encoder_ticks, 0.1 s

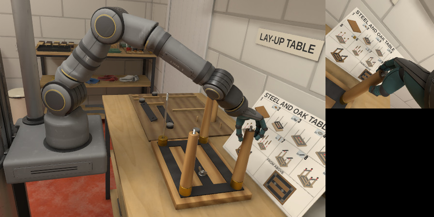R joints 28 27 -1 90 45 25 -57, 583 -213 219, 17 0 -99, 98 -11 17, 36, tips 13 15 105, 20 64 105, 5 62 105. Torso joints 582. Base. Camera 123 -751 571, 29 87 -40, 96 -28 9
2367,2361,2035,3073,2558,2331,1401,36,13,15,105,20,64,105,5,62,105,582,0,0,2048

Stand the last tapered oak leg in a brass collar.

2367,2361,2035,3073,2558,2332,1401,39,13,13,105,20,65,105,5,65,105,582,0,0,2048
